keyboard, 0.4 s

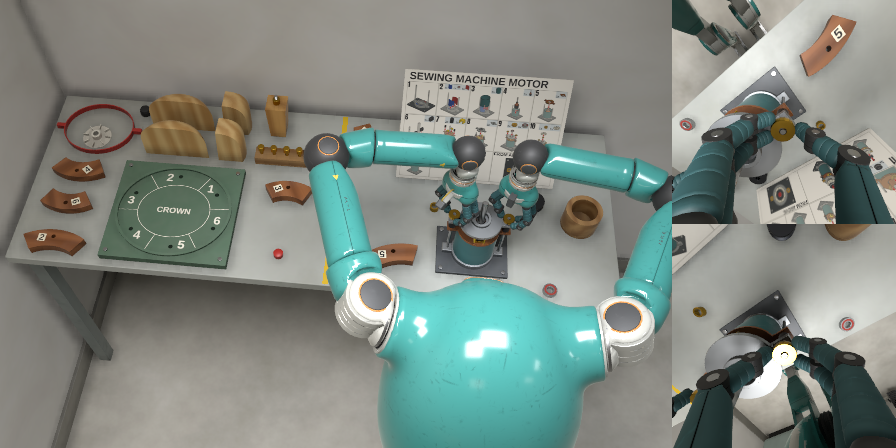R 392 1488 938, 0 100 0, 82 0 -57, 21, tips 0 -21 146, 12 17 147, -12 18 147. L 263 1489 951, 0 100 0, -71 0 71, 21, tips 0 20 146, 12 -17 147, -12 -19 147. Base. Camera 1668, -1 85 53, 100 1 0

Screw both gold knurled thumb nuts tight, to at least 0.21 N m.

R> d1 w1 e46 x16 thumb 0 5 -2 index 0 -3 -1 middle 0 -3 -2 L> d1 w1 e46 x17 thumb 0 -7 -2 index 0 5 -2 middle 0 5 -1
